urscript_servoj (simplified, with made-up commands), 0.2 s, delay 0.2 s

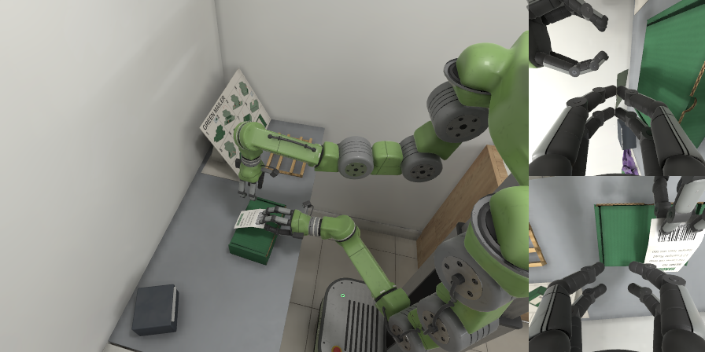R joints -8 9 62 35 50 -134 -28, 581 -131 161, 1 0 -100, 8 100 0, 34, tips 19 -25 146, 18 25 146, -18 24 147, -18 -24 147. L joints -52 -11 6 98 -59 -60 95, 510 -40 141, 98 -3 -18, -18 1 -98, 0, tips 18 6 147, 18 -7 148, -18 -9 147, -18 4 147. Torso joints 760. Base. Camera 364 491 1016, 17 -62 -77, -97 -26 -1
right: servoj([-0.1349, 0.1631, 1.0848, 0.6137, 0.8673, -2.3417, -0.4916])
right: rq_move(187)
right: set_thumb([0.019, -0.025, 0.146])
right: set_index([0.018, 0.025, 0.146])
right: set_middle([-0.018, 0.024, 0.147])
right: set_ring([-0.018, -0.024, 0.147])
left: servoj([-0.9012, -0.1990, 0.1030, 1.7062, -1.0280, -1.0455, 1.6537])
left: rq_move(255)
left: set_thumb([0.018, 0.006, 0.147])
left: set_index([0.018, -0.007, 0.148])
left: set_middle([-0.018, -0.009, 0.147])
left: set_ring([-0.018, 0.004, 0.147])
set_torso([0.760])
set_base([0.000, 0.000, 0.0000])

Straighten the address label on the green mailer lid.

right: servoj([-0.2093, 0.2222, 1.0021, 0.6123, 0.7873, -2.2345, -0.4791])
right: set_thumb([0.019, -0.025, 0.147])
left: servoj([-0.9902, -0.1703, 0.1005, 1.6760, -1.0358, -1.0922, 1.6905])
left: set_thumb([0.019, 0.001, 0.145])
left: set_index([0.019, 0.001, 0.145])
left: set_middle([-0.017, -0.005, 0.145])
left: set_ring([-0.017, 0.001, 0.146])
set_base([0.000, 0.000, -0.0004])
